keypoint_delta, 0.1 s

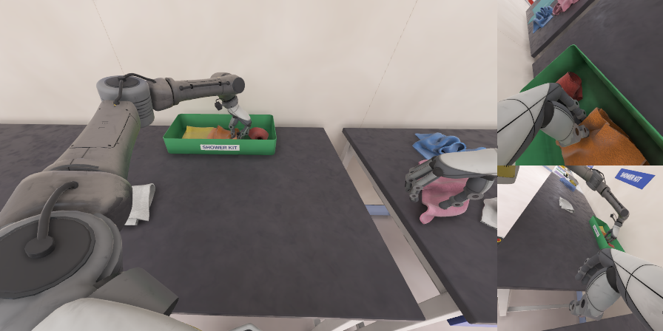R 421 347 271, 0 100 1, -86 0 51, 40, tips 14 23 134, 25 79 135, 6 79 135, -11 80 131. L -54 459 713, -29 95 6, -96 -29 -1, 5, tips 16 -36 135, 26 -56 136, 8 -59 137, -12 -57 132. Base. Head 29 41. Camera 493, 0 66 75, 100 0 0

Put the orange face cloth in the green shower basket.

R500500500496500502503500498t500500500i500501500m500500500r500501500 L500500500474493500524508500t498512500i500479500m498485499r501480500 B500500500
